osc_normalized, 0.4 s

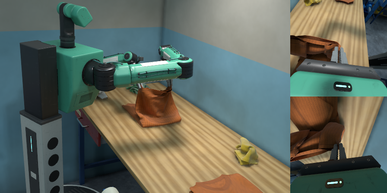R 645 -249 1012, -5 -29 -96, 92 -38 6, 6. L 467 -159 1014, -31 -69 -66, -91 41 0, 6. Base. Camera -992 -1295 1696, 74 56 -37, 62 -78 6

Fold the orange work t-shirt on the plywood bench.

[0.125, 0.253, -0.279, -0.154, 0.080, -0.003, 0.87, 0.111, 0.255, -0.279, -0.060, 0.023, -0.001, 0.86, 0.000, 0.000, 0.000]
